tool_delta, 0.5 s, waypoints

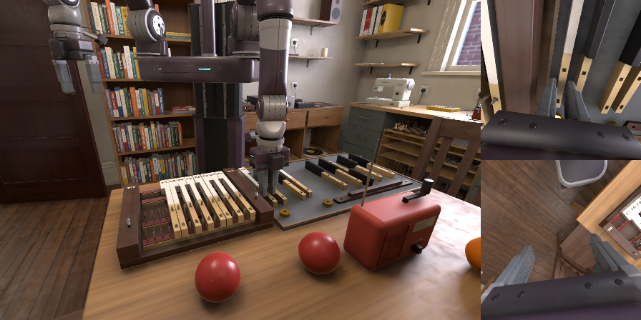R -448 45 661, 0 100 0, 96 0 -27, 94. L 77 301 545, 0 100 1, 92 -1 38, 18. Base. Camera 341, 0 36 93, 100 -1 0

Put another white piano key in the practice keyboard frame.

R500500500 L500500506501499499500 B500500500
